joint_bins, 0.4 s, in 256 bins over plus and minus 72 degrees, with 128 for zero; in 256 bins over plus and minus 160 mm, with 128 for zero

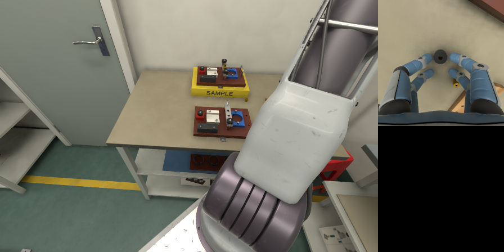R joints 75 34 117 0 29 -57, 427 -473 18, 0 0 -100, 95 -31 0, 33, tips 18 -24 147, 18 24 146, -18 23 146, -18 -24 146. Torso joints 373. Base. Camera 287 141 543, 52 -42 -74, -63 -78 0

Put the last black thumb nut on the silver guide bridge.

128 128 128 128 128 128 40 128 132 128 128 124 128 128 123 128 128 133 128 128 128 128 128
